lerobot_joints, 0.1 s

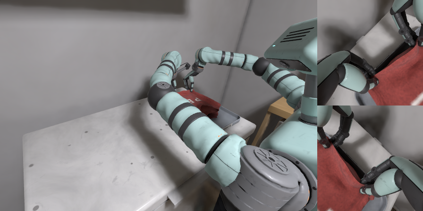R joints 109 58 -77 77 127 -91 69, 634 -152 68, -40 16 -90, 91 11 -39, 0, tips 12 28 106, 21 40 105, 3 41 107. L joints 113 27 -70 55 119 -96 77, 642 -40 67, -41 -15 -90, -91 16 38, 2, tips 13 -34 102, 18 -48 104, 3 -49 104. Torso joints 118. Base. Camera 102 496 447, 67 -54 -51, -60 -80 5
{"right_j1.pos": 109.0, "right_j2.pos": 58.5, "right_j3.pos": -76.7, "right_j4.pos": 77.2, "right_j5.pos": 126.7, "right_j6.pos": -90.8, "right_j7.pos": 69.2, "right_grip.pos": 0, "right_thumb_x.pos": 12.0, "right_thumb_y.pos": 28.2, "right_thumb_z.pos": 105.9, "right_index_x.pos": 21.2, "right_index_y.pos": 39.6, "right_index_z.pos": 104.6, "right_middle_x.pos": 2.7, "right_middle_y.pos": 41.5, "right_middle_z.pos": 106.5, "left_j1.pos": 112.7, "left_j2.pos": 27.5, "left_j3.pos": -69.8, "left_j4.pos": 55.0, "left_j5.pos": 119.3, "left_j6.pos": -95.6, "left_j7.pos": 77.3, "left_grip.pos": 2, "left_thumb_x.pos": 13.5, "left_thumb_y.pos": -34.1, "left_thumb_z.pos": 102.4, "left_index_x.pos": 18.1, "left_index_y.pos": -47.5, "left_index_z.pos": 103.8, "left_middle_x.pos": 3.3, "left_middle_y.pos": -49.1, "left_middle_z.pos": 104.0, "t1.pos": 118.3, "forward.pos": 0.0, "left.pos": 0.0, "turn_left.pos": 0.0}

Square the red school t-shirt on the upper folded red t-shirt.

{"right_j1.pos": 108.9, "right_j2.pos": 58.2, "right_j3.pos": -76.8, "right_j4.pos": 76.6, "right_j5.pos": 127.2, "right_j6.pos": -91.2, "right_j7.pos": 68.9, "right_grip.pos": 0, "right_thumb_x.pos": 14.1, "right_thumb_y.pos": 49.0, "right_thumb_z.pos": 98.9, "right_index_x.pos": 17.0, "right_index_y.pos": 31.3, "right_index_z.pos": 100.6, "right_middle_x.pos": 3.8, "right_middle_y.pos": 34.1, "right_middle_z.pos": 102.7, "left_j1.pos": 112.7, "left_j2.pos": 27.2, "left_j3.pos": -69.7, "left_j4.pos": 54.1, "left_j5.pos": 119.9, "left_j6.pos": -96.1, "left_j7.pos": 76.8, "left_grip.pos": 0, "left_thumb_x.pos": 13.5, "left_thumb_y.pos": -40.2, "left_thumb_z.pos": 100.2, "left_index_x.pos": 17.6, "left_index_y.pos": -42.8, "left_index_z.pos": 102.2, "left_middle_x.pos": 3.4, "left_middle_y.pos": -47.9, "left_middle_z.pos": 103.4, "t1.pos": 118.3, "forward.pos": 0.1, "left.pos": 0.0, "turn_left.pos": 0.0}
